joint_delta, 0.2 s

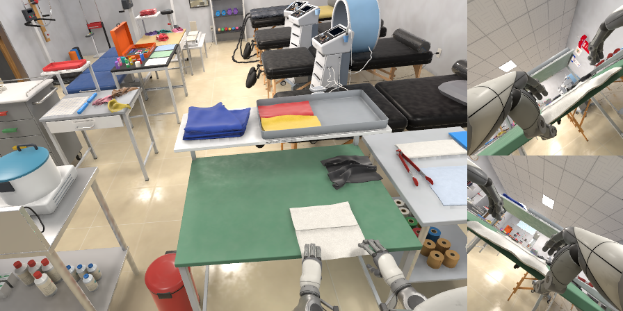R joints 24 32 -79 101 -69 -68 108, 536 -25 18, 80 16 -57, 56 11 82, 69, tips 12 8 134, 25 93 135, 6 94 136, -11 94 132. L joints 13 51 -62 103 -82 -47 127, 546 167 20, 78 -23 -57, -55 16 -82, 69, tips 12 -8 134, 25 -94 136, 7 -94 135, -11 -94 131. Torso joints 681. Base. Camera -148 423 1028, 82 0 -57, -7 -99 -10

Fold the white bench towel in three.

R495488491457457494546501t500500500i500500500m500500500r500500500 L498485490458432481561501t500501500i500500500m500500500r500500500 B500500500
